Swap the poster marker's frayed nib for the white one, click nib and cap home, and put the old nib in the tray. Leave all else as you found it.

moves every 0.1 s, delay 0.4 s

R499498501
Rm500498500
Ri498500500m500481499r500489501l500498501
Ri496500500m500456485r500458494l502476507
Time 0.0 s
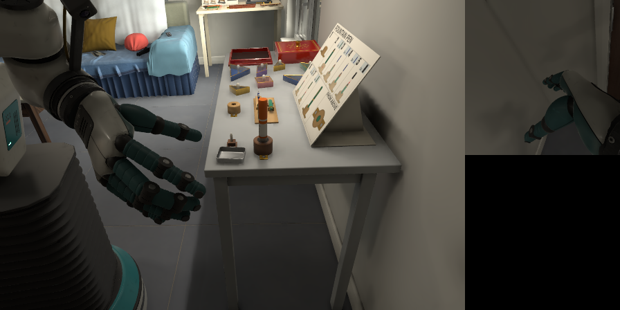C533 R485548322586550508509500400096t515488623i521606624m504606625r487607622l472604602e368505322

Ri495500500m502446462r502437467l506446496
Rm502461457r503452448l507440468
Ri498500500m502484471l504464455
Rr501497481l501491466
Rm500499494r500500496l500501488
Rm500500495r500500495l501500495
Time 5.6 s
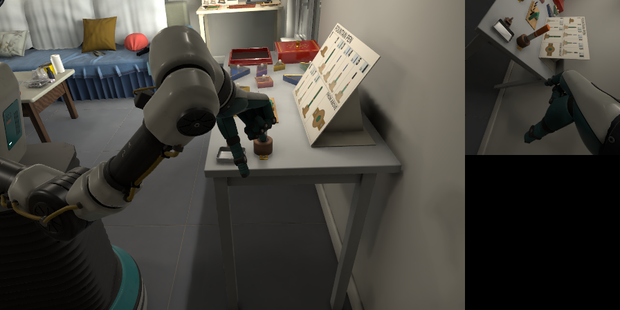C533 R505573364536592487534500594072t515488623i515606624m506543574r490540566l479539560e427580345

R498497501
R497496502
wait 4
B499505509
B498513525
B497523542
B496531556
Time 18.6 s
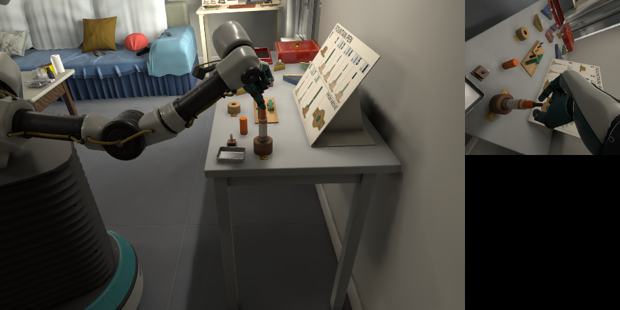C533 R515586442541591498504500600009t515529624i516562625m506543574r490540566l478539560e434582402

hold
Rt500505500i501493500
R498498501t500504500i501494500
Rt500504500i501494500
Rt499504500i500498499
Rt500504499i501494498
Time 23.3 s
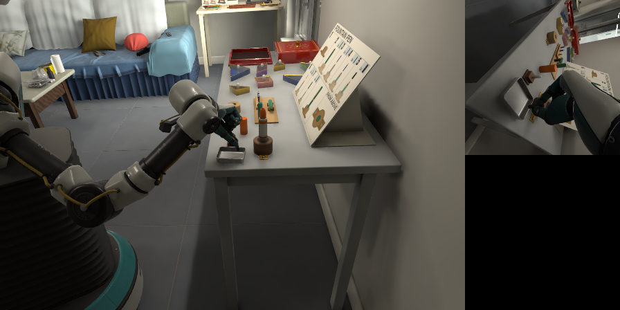C533 R495610435554584498504500600000t516535625i516553626m506545565r490542558l478541552e416610377

R489503501r500500501l500500501
R490504500
R493503500
Rt502509498
Rt502507498
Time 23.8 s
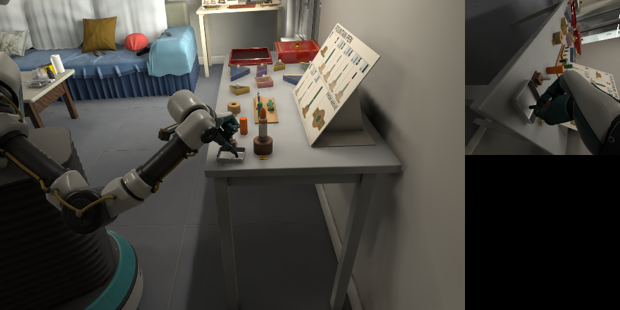C533 R492616435554584498504500600000t515534625i516552626m506544567r490541559l479541554e413612375

hold
Rt502509498
Rt501505499i500499500
Rt499500500i500501500
Rt500498500i500502501
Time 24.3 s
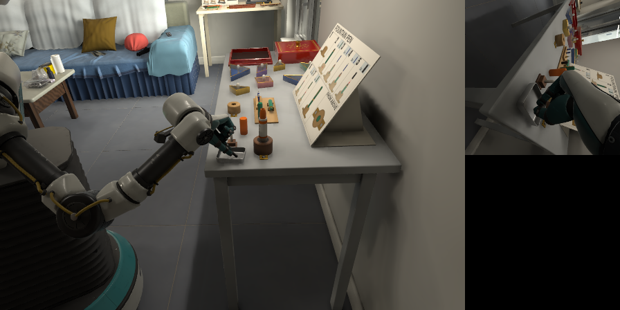C533 R490617435554584498504500600000t515535625i516552626m506544567r490541560l479541555e412613373

Rt500495500i499504501
Rt501491500i498516501m500500502r500500501l500500501
R498498501t500494499i499511499m500500504r500499503l500500502
Rt500500499i499508499m500500502r500499504
Ri500500499m500500502r500499503l500500502
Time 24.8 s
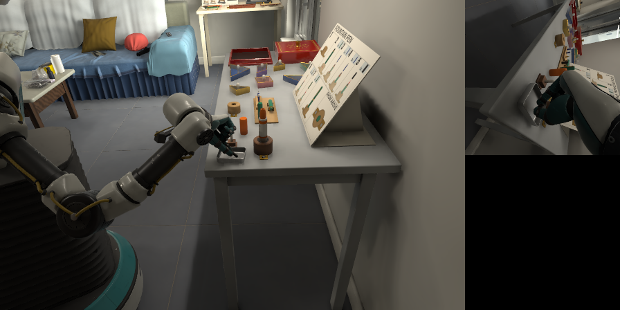C533 R490617435554584498504500600000t515534625i516553626m506544567r490541560l479541555e412613373

Rm500500502r500500502
Rr500500502l500500501
R499493500t500501500m500500502l500500501
R499485500m500500502
R500475504500499500500l501499502
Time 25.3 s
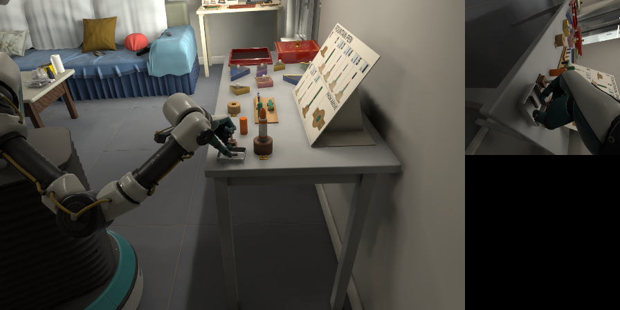C533 R490617435554584498504500600011t515528624i515565626m507544571r490540564l478540557e412613373

R500468512500497502500
R502471523500496505500
R503482535500494508500
R503494538500493508500
R502501532500493507500
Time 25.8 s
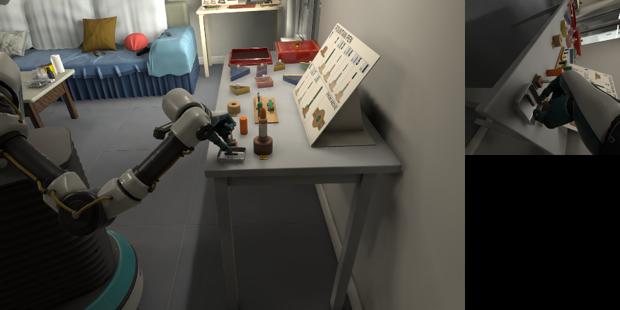C533 R490613435553584498503500600009t515530624i515564626m507544574r490540566l478540559e414611374

R500502519499496504500
R499501509
hold
hold
hold
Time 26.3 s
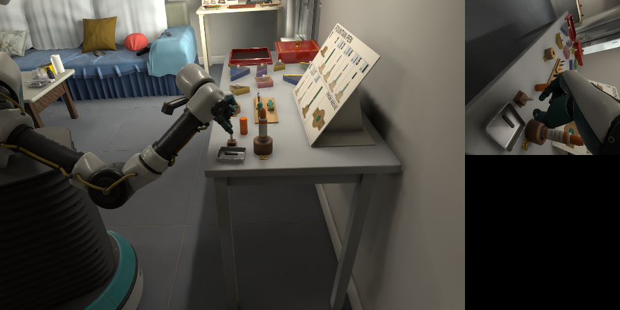C533 R491607449544590503494500600009t515530624i515564626m507544574r490540566l479539560e422609393

R499504501
R499509501
R499513501
R499512501
R499511501
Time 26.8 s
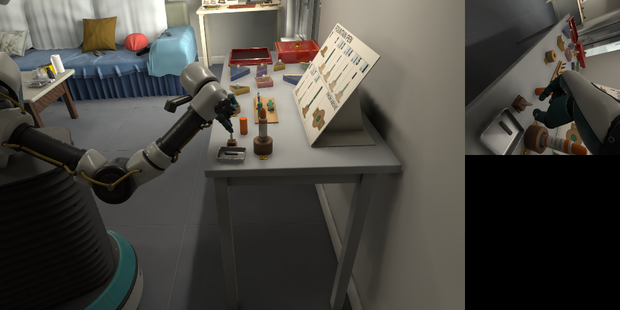C533 R491608452543590503493500600009t515530624i515564626m507544574r490540566l479539560e423609395

R499509500
R499505500
hold
hold
hold
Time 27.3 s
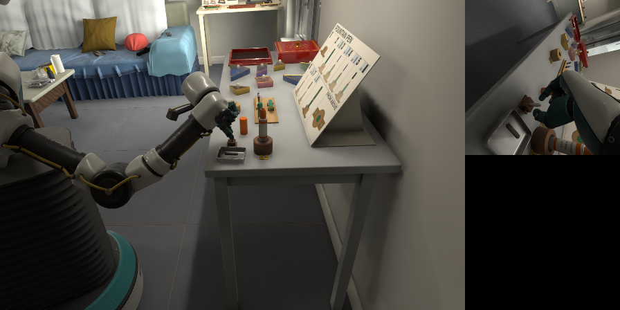C533 R491614452543590503493500600009t515530624i515564626m507544574r490540566l479539560e421611395

Rt500504500i501494500
R498498501
Ri501494500
Rt499503500i500494500
Rt499503501i500494500
Rt500503500i501494499
Rt501501499
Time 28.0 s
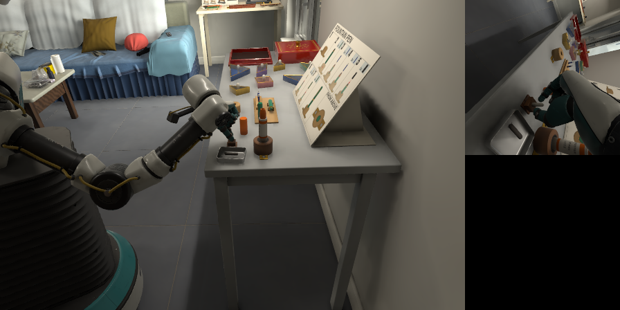C533 R491615452543590503493500600004t516533624i516560626m507544574r490540566l479539560e420612394

Rt501506497i501492497m500500499r500500499l500500499
Rt501512496i501489496m500500497r500500497l500500497
Rt501513496i502488495
R499497501m500500497r500500497l501500497
R499495501m500500497r500500497
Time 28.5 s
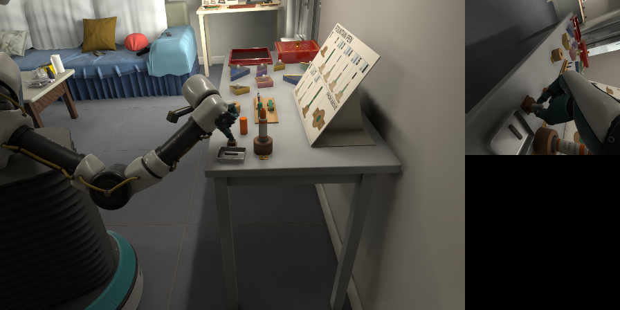C533 R491615452543590503493500600000t515534625i517554626m507544574r490540566l479539560e420612394

R499490500m500500497l501501498
R499485500t502510497i502490497m500500497r500500497l500500498
R500478499t501506498i501494498m500500497l500500498
R503470499t501505499i501495499m500500497r499501498l500500498
R509463496500502500500i500495498l500501499
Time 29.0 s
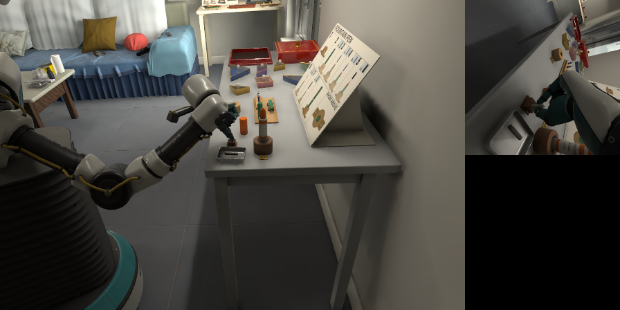C533 R491615452543590503493500600000t515535624i516553625m507544570r491540562l479540556e421612395

R516457493500503500500r499502499
R523453490500504500500m500500501r500501500
R527450488500505500500
R530452487500505500500
R532457486500505499500t502506498i501494498l500500501
